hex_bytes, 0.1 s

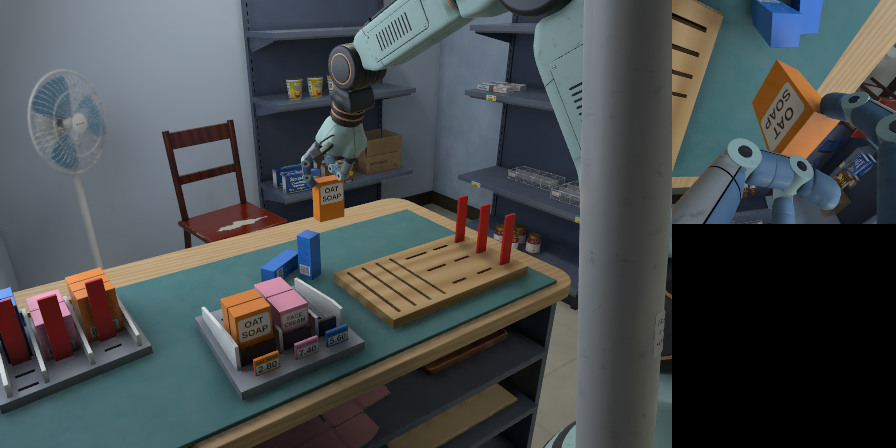R -15 311 925, -19 92 33, -47 -39 79, 56, tips 0 28 102, 34 19 148, -36 19 147. Base. Camera 1378, -1 40 92, 100 3 0

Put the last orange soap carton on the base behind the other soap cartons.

9077907B5800800800B55800800800800800800800800800800800800
